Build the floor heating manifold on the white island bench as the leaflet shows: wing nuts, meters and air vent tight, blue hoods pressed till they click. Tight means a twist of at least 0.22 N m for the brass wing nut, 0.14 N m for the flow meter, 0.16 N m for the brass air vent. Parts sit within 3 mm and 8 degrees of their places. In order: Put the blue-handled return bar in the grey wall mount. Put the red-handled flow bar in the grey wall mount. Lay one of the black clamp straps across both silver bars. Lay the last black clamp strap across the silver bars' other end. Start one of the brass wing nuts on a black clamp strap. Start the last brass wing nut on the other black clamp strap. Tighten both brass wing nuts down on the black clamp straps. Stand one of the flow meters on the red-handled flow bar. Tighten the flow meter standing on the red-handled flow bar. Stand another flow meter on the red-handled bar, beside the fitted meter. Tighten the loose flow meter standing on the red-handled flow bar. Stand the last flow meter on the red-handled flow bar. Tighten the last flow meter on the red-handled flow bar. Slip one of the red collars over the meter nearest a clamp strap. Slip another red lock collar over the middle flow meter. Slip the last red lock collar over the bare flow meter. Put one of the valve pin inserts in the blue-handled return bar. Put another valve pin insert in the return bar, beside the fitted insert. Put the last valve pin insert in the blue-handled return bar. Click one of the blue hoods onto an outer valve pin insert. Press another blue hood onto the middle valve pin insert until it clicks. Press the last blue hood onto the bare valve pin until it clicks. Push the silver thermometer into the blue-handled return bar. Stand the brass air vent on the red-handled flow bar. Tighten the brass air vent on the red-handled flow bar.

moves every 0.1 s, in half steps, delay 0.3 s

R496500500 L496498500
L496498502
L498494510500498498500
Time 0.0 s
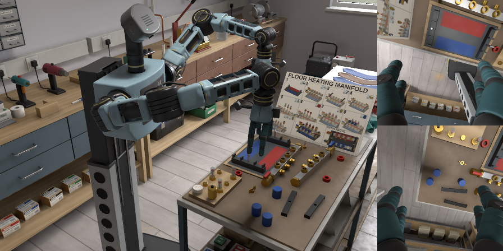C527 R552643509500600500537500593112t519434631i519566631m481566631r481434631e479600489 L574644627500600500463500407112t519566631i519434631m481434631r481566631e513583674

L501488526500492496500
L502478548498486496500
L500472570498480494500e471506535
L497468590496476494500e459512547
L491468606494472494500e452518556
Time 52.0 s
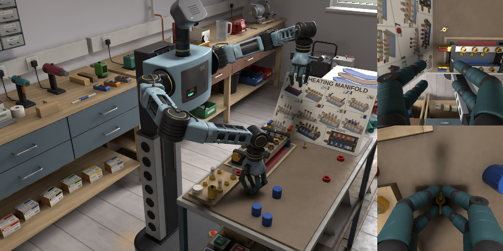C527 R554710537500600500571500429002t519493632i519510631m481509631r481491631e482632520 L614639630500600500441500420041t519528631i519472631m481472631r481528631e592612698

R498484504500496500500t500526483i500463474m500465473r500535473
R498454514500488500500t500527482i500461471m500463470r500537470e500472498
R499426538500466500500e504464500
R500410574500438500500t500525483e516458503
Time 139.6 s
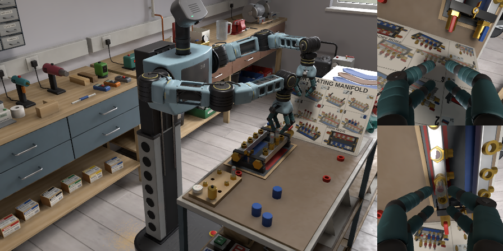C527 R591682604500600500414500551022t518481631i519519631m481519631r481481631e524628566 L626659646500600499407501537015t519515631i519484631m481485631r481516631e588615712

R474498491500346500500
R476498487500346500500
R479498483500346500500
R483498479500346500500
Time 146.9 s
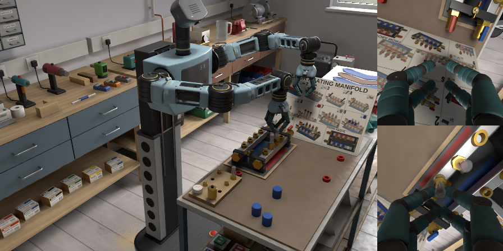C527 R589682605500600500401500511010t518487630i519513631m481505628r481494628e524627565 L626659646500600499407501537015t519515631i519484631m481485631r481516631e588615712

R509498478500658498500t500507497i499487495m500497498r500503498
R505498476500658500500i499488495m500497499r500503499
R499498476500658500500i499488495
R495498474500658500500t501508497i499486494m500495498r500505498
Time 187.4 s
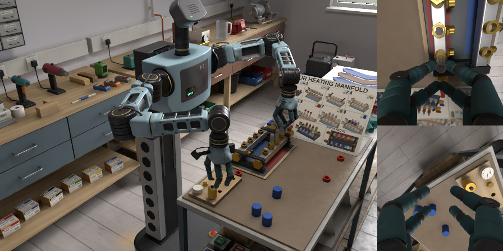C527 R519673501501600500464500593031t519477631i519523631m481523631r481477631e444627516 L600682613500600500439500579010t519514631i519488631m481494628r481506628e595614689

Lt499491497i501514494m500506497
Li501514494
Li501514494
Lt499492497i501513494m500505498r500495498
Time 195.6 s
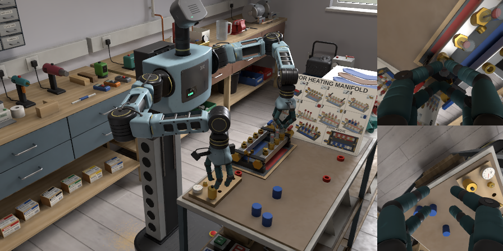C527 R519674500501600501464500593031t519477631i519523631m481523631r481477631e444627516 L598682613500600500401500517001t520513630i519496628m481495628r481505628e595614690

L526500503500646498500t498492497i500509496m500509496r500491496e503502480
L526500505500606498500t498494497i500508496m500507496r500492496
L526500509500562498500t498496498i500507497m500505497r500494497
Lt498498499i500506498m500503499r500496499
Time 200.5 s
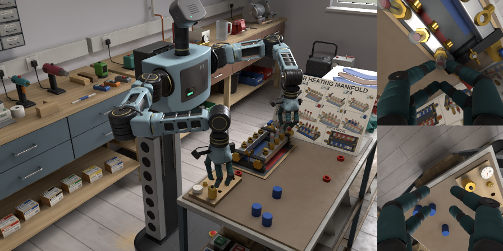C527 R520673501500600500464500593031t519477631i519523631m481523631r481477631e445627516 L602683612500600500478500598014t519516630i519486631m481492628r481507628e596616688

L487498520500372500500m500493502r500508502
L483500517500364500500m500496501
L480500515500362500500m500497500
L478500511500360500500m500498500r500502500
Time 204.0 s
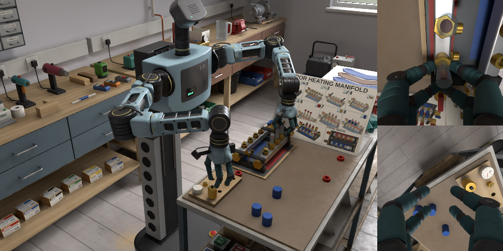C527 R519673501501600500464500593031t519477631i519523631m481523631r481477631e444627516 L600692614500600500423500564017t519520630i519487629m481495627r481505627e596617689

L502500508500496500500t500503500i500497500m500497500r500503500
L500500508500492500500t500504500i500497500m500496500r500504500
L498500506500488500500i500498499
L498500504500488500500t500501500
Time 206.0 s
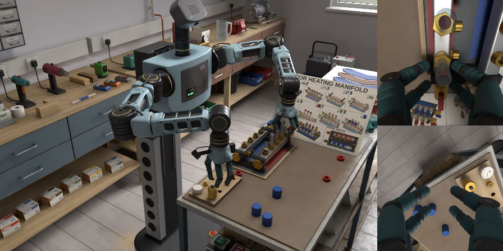C527 R519673501500600500464500593031t519477631i519523631m481523631r481477631e445628516 L600692615500600500414500551030t519524631i519477631m481477631r481523631e595617689

L484498501500402500500
L488498500500436500500
Lt500494500i500504500m500505500r500495500
L496498502
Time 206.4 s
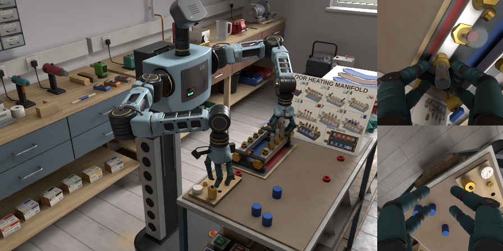C527 R519673501500600500464500593031t519477631i519523631m481523631r481477631e445628516 L597692616500600500400500493030t519524631i519477631m481477631r481523631e595617690

Lr500495500
Lt500500499i500504500m500505500r500495500
Li500504500m500504500r500496500
hold
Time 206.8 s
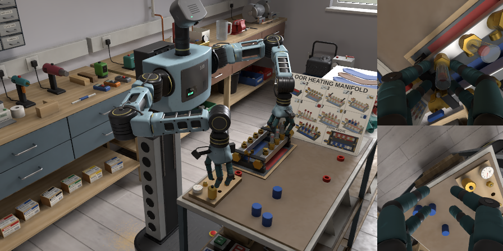C527 R519673501500600500464500593031t519477631i519523631m481523631r481477631e445627516 L596692615500600500404500474024t519520632i519480631m481480631r481519631e595616689

Lt500495499i500503499m500504499r500496499
Lt500484495i500518492m500519491r500481491
Lt500474489i500532482m500532481r500467480
Lt499471485i500537475m500534476r500465475
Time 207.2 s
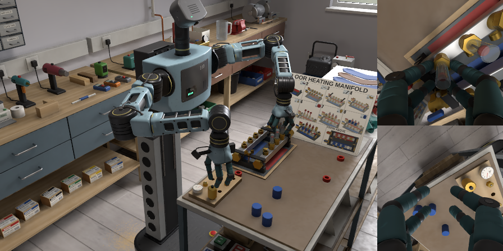C527 R519673501500600500464500593031t519477631i519523631m481523631r481477631e445627516 L596692615500600500404500474022t519522631i519483631m481484631r481515631e595616690

Lt499473486i500536477m500526482r500474481
Lt500474487i500535478m500525483r500475483
L504498504500520500500t500474488i500534479m500524484
L510498504498556500500t500475488r500476484
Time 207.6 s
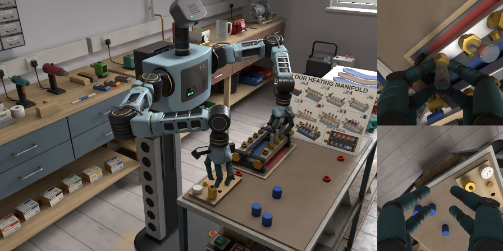C527 R519673501500600500464500593031t519477631i519523631m481523631r481477631e445627516 L596692615500600500404500474017t519518630i519485630m481495627r481505627e595616689

L516498503498590500500i500533480m500523485
L520500501498612500500t500476489r500477485
L520498499500612500500
L516498499500602500500e502500490
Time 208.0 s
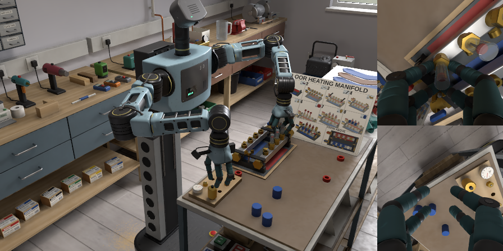C527 R519673501500600500464500593031t519477631i519523631m481523631r481477631e445627516 L596692615500600500401500489017t519518630i519485630m481495627r481505627e595617690

L514498498500586500500e502498490
L510498498500572500500i500532481m500522486r500478485e502498490
L508498498498556500500e500498496
L506500500498540500500
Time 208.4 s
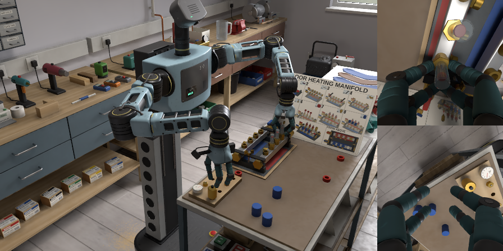C527 R519673501501600500464500593031t519477631i519523631m481523631r481477631e445627516 L599692615500600500411500545017t520518630i519485630m481495627r481505627e596617689

Lt499487496i500518493m500512494r500488494
L500498498t501500500i500501500m500501500r500500501
L496498498500500500500t501504500i500498500m500498500r500502500
L494498498500494498500t501505500i500496500m500496500r500504500
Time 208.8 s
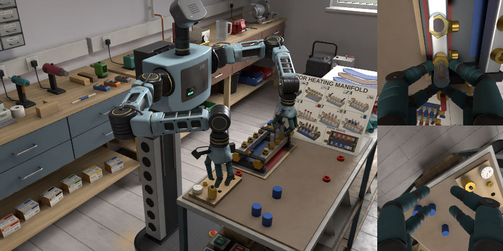C527 R519673501500600500464500593031t519477631i519523631m481523631r481477631e445628516 L601692615500600500427500568017t520518630i519485630m481495627r481505627e596617689

L494500500500490500500t500504500i500495500m500496500r500504500
L494500502500488500500m500497500r500503500
L496500504500490500500t500502500
Lt499499500m500492501r500508501
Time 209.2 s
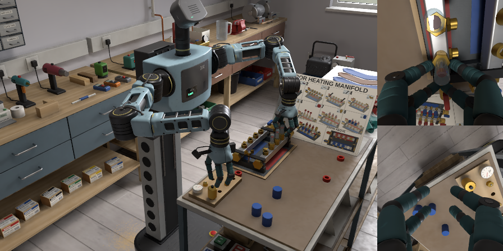C527 R519673501500600500464500593031t519477631i519523631m481523631r481477631e445628516 L601692614500600500428500569025t521523631i519482630m481492627r481508628e596617689

Li500498500m500490502r500510502
L500498502500498500500t498499500m500490503r500511503
Lm500492502r500508502
Lm500495502
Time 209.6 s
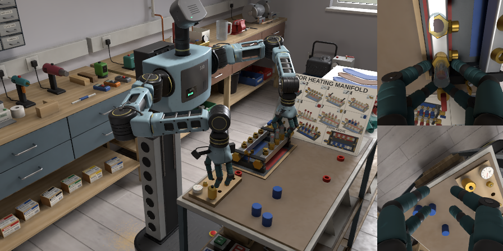C527 R519673501500600500464500593031t519477631i519523631m481523631r481477631e444628516 L600692615500600500424500565029t520524631i519479631m481487628r481513628e596617689

R500500508t500494500i500506500m500506500r500494500 L500496504r500503501
R511510532506492496500 L513480520500494500500
R524522565512484492500i500505500e500504500 L529460539500488500500i500499500
R539536605517474483500e506508500 L548436563500482500500
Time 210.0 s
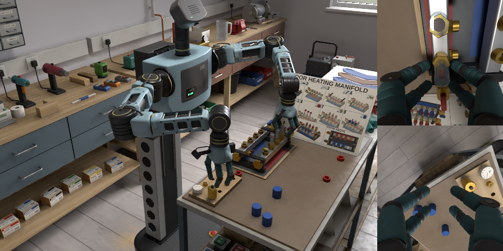C527 R519673501500600500464500593031t519477631i519523631m481523631r481477631e445628516 L600692615500600500424500565030t519523631i519477631m481478630r481522630e596617689

R552546634521468479500e510516500 L563416580500476500500
R559554654525464475500e518524499 L571406592500474500500
R561558662527462471500e524530499 L575402596500472500500
R561558664527460469500e530534499 L575402596502472500500
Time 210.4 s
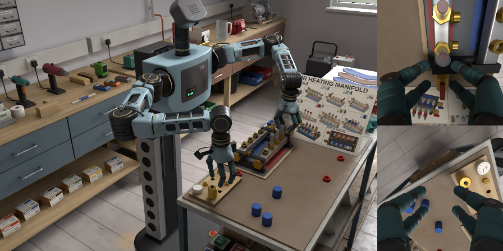C527 R524677511505600506456497590042t519471631i519529631m481529631r481471631e445629516 L605685620500600500420500560031t519523631i519477631m481477631r481523631e594615697

R561558664525460467500e536536499 L573402592502472500500
R561558664523462465500 L563414580502476500500
R559558658523464465500 L550430564502480500500
R552550640519470469500 L531456543502486500500
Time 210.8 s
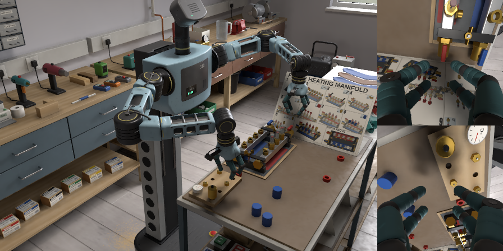C527 R534686536516596521437493578042t519471631i519529631m481529631r481471631e450634516 L617670635500600499412500547031t519523631i519476631m481477631r481523631e589613708

R542540613515476474500
R524524573509484482500 L504490508
R511512538
hold
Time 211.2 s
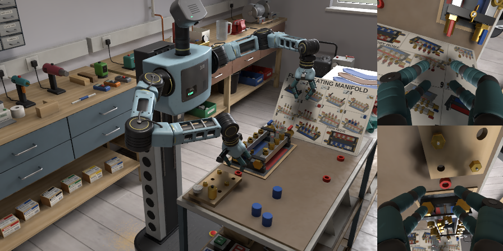C527 R544695560526590536423497564042t519471631i519529631m481529631r481471631e457641517 L625660645500600499407500537031t519523631i519476631m481477631r481523631e587613712

hold
hold
hold
hold
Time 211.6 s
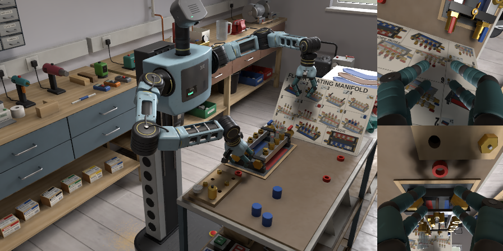C527 R546697567530587540420500559042t519471631i519529631m481529631r481471631e459643517 L626659645500600500407500537031t519523631i519476631m481477631r481523631e587613711

hold
R496500498 L496498500
R496500496
hold
R498500498
hold
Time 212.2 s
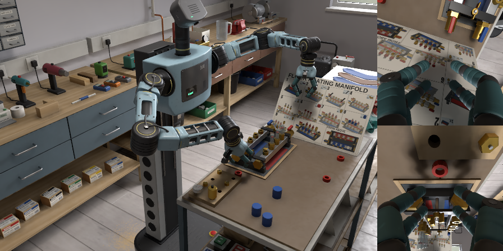C527 R546697567530587540420500559042t519471631i519529631m481529631r481471631e459643517 L625659645500600500407500537031t519523631i519476631m481477631r481523631e587613711

hold
R498522500
R496546500502502500500
R496560500
R496560500
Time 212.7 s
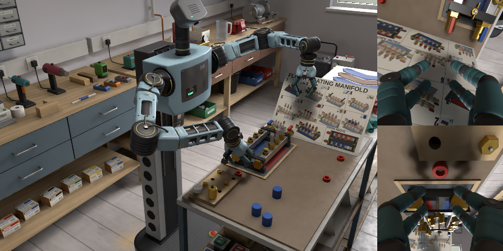C527 R546698567530587540420500559042t519471631i519529631m481529631r481471631e459643517 L625659645500600500407500537031t519523631i519476631m481477631r481523631e587613711

R498542500
R498526500
R498510500
hold
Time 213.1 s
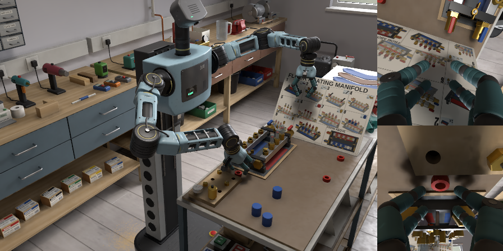C527 R546707567530586541420499560042t519471631i519529631m481529631r481471631e459646518 L625659645500600500407500537031t519523631i519476631m481477631r481523631e587613711

hold
Rt500505500i500494500m500494500r500506500
Rt500511500i500488500m500488500r500512500
Rt500512500
Rt500505499i500489498m500491498r500509498
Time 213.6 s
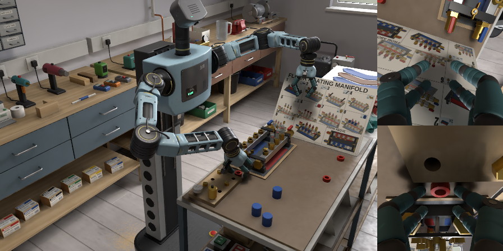C527 R546708567530586540420500560042t519471631i519529631m481529631r481471631e459647519 L625659645500600500407500537031t519523631i519476631m481477631r481523631e587613711

Rt500516494i500470488m500475489r500525489
Rt500520491i500464483m500470484r500531484
Ri500470486m500475487r500525487
Rt500520492i500468485r500517491
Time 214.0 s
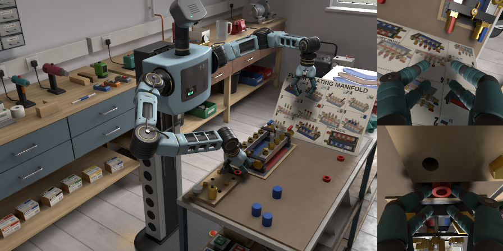C527 R546708567530586541420499560026t519481631i519523631m481517630r481483630e459647519 L625659645500600500407500537031t519523631i519476631m481477631r481523631e587613711

Rt500519492
Rt500517493i500470486m500485492r500515492
Rt500516494i500471487m500486493r500513493
Rt500515494i500473488m500488494r500512494
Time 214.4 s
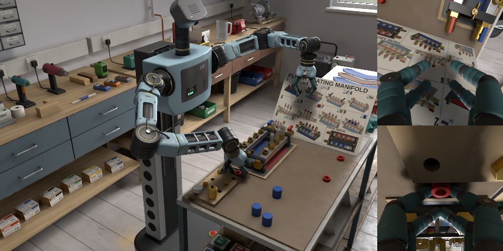C527 R546708567530586541420499560021t519483630i519520631m481505626r481495626e459647519 L625659645500600500407500537031t519523631i519476631m481477631r481523631e587613711

Rt500514495i500474489m500489495r500511495
Ri500475490m500490495r500510495
Rt500513495i500476490r500509495
R498480500t500512496i500478491m500492496r500508496
R500442502i500478492r500507496
R512398512498504500500t500509497i500482494m500496498r500504498
R533366529498508500500t500505499i500489497m500502501r500498501e542458491
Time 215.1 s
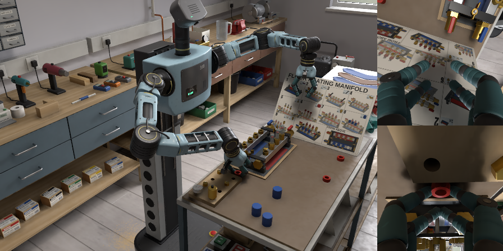C527 R546708567530586540420499560022t519482630i519520631m481506627r481494627e459647519 L625659645500600500407500537031t519523631i519476631m481477631r481523631e587613711

R558360554498516502500t500507498i500487496m500500501r500499500
R584370575498522502500t500508497i500484495m500498499r500502499
R603390593500528502500t500510497i500483494m500495498r500505498
R619412604500534502500t500511496i500482493m500494497r500506497
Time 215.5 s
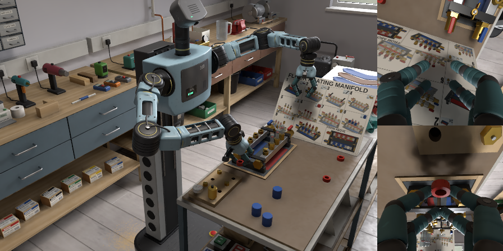C527 R550690570532587538423500563023t519482630i519520631m481507627r481493627e463641517 L625659645500600500407500537031t519523631i519476631m481477631r481523631e587613711

R626432612500536500500t500509497i500484494m500497498r500503498
R632448618500538500500t500510497i500482494m500496498r500504498
R634464622500540498500m500495498r500505498 L496498500
R636478622500540496500t500511496i500481493
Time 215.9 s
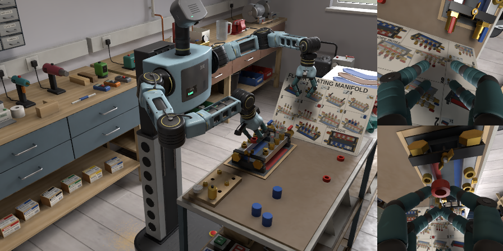C527 R569675585535588532434499575022t519482630i519520631m481506627r481494627e487637523 L626659645500600500407500537031t519523631i519476631m481477631r481523631e587613711

R624498612500538496500
R601518593502530494500t500510497
R570526564502522494500i500482494m500496498r500504498
R537520535
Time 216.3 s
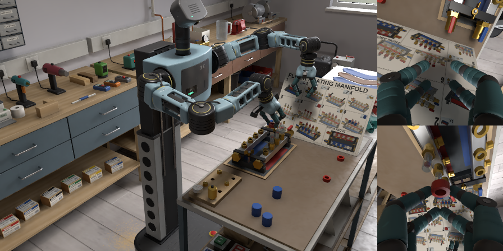C527 R590670603541588524451499587022t519482630i519520631m481506627r481494627e511633540 L626659645500600500407500537031t519523631i519476631m481477631r481523631e587613711

Rt500509497i500484494m500497498r500503498
R502504502m500497499r500503499
Rt500505499i500489497m500502501r500498501
Rt500503499i500493498m500506502r500495502
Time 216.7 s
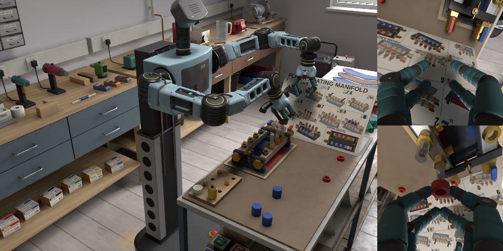C527 R600674612544587521460499591022t519482630i519520631m481506627r481494627e517634550 L626659645500600500407500537031t519523631i519476631m481477631r481523631e587613711

Rm500505502r500495502
R496506498i500493498
R496512498500500498500t500505498m500501500r500499500
R496512498t500506498i500491497m500498499r500502499e500502500
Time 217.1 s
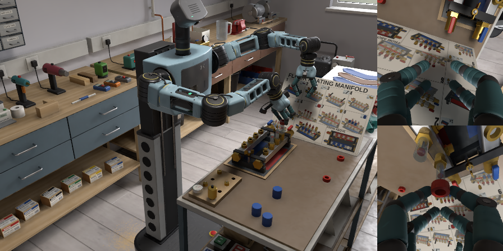C527 R600674612545587521460499592023t519481631i519520631m481510628r481490628e517634550 L625659645500600500407500537031t519523631i519476631m481477631r481523631e587613711

R496508498t500507498i500490497m500497499e500494498
R496504500i500488497m500496499r500504499e502496502
Rt500508498i500488496
R496502500t500507498
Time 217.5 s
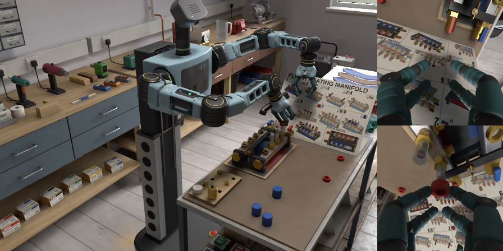C527 R600676612546587521460499592023t519481630i519520631m481510628r481490628e517634550 L625659645500600500407500537031t519523631i519476631m481477631r481523631e587613711

hold
R496502498t500506499i500489497m500501501r500499501
R496502498t500505499i500490497m500502501r500498501
Ri500491498
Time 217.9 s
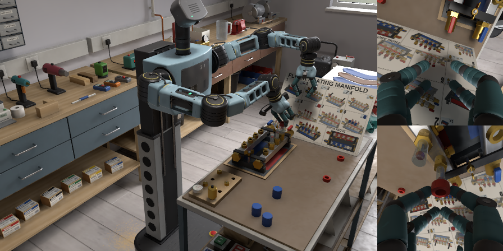C527 R600676612546587521460499592023t519482630i519520631m481508628r481492628e517634550 L625659645500600500407500537031t519523631i519476631m481477631r481523631e587612711

R498502500t500504499i500492498m500503501r500497501
R498502500i500493498r500497501
Rm500503501r500497501
Rt500503499i501494498
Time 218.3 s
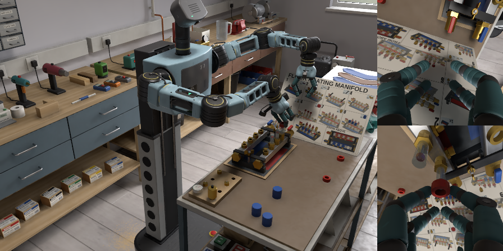C527 R600677612546587521460499592023t519481631i519521632m481509629r481491629e517634550 L625659645500600500407500537031t519523631i519476631m481477631r481523631e587612711

Rr500498500
Ri501493498r500499500
Rt500504499
Rt500505498i501492497m500499499r500502499
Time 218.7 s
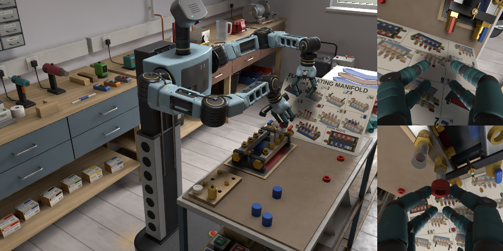C527 R600677612546587521460499592024t519481631i519521632m481512630r481488629e517634550 L625659645500600500407500537031t519523631i519476631m481477631r481523631e587612711

Ri501491497m500498499
R496498498
Ri501490497m500498499r500502499
Rt500506499i501489497m500497499r500503499
Ri501488497
Rt500507498
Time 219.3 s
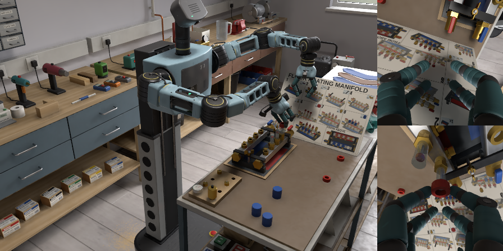C527 R600677612546587521460499592023t519482630i519521631m481510629r481489629e517634550 L625659645500600500407500537031t519523631i519476631m481477631r481523631e587612711

R496498500t500506498i501489497
Ri501490497m500501500r500499500
R496508500t500504499i501491497m500503501r500498501
R496528500r500497501
